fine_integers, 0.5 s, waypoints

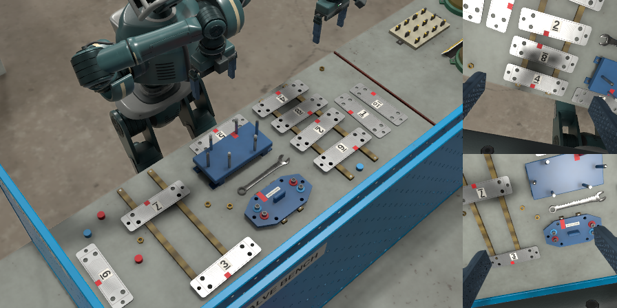R 349 -51 1276, 0 0 -100, 0 100 0, 110. L 342 411 1201, 5 -5 -100, 9 -99 5, 110. Base. Camera 1197 -698 2364, -47 39 -80, 64 77 0
34902,-5057,127650,18,31415,25,11000,34154,41133,120082,30855,1394,760,11000,0,0,0

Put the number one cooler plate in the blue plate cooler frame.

34890,-5040,127673,12,31412,17,11000,34990,50565,113136,29227,3480,1531,11000,1,0,0
